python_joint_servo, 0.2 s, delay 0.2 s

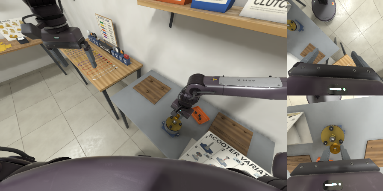R joints 102 46 -121 115 -66 -2 -161, 410 -196 191, 1 -1 -100, 67 74 0, 33. L joints -18 146 35 100 -83 52 130, 449 280 530, 0 0 -100, 0 100 0, 110. Torso joints 905. Base. Camera 130 4 758, 61 3 -79, 6 -100 0
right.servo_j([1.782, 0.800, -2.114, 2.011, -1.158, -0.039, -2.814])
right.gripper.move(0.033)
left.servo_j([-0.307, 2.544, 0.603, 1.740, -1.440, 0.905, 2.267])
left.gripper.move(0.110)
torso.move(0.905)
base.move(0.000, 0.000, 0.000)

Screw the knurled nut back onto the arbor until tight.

right.servo_j([1.755, 0.805, -2.134, 2.058, -1.135, -0.089, -2.856])
right.gripper.move(0.023)
